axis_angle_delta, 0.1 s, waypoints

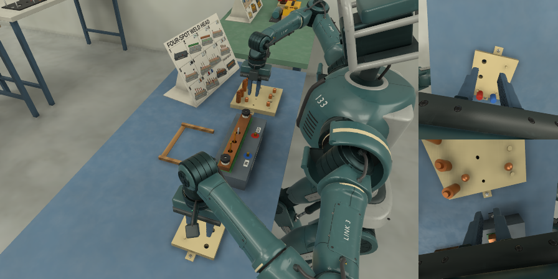R 354 -239 115, -1 1 -100, -100 0 1, 20. L 329 402 121, 0 1 -100, 100 1 0, 35. Base. Camera 184 723 736, 26 -69 -68, -94 -35 -1

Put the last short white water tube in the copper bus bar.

right position: 0.2 -7.9 -0.7; rotation: -0.95 0.13 -0.28 0.7
left position: 0.0 -0.1 0.0; rotation: -0.72 -0.29 -0.64 0.2
base: 0.0 0.0 0.0
